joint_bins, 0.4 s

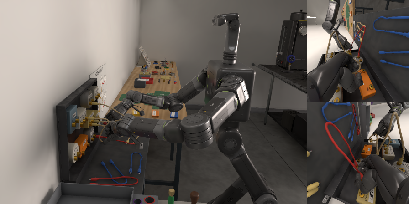R joints 40 20 -39 88 49 -52 -70, 595 -50 933, 72 -1 -69, 0 100 0, 0, tips 17 38 106, 19 55 108, 7 45 63, -11 43 56, -22 42 51. L joints 67 57 -82 95 112 -26 -104, 560 197 962, 76 -13 -64, 17 99 0, 5, tips 18 -32 106, 18 -62 108, 6 -43 74, -10 -40 66, -21 -38 60. Torso joints 352. Base. Camera 326 1339 1513, 2 -96 -29, -100 -3 4

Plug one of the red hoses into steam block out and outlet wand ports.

128 128 128 128 128 128 128 0 128 128 128 128 128 128 128 128 128 128 128 128 128 128 128 117 112 151 93 168 91 93 14 128 128 128 128 128 128 128 128 128 128 128 128 128 128 128 128 128 128 128
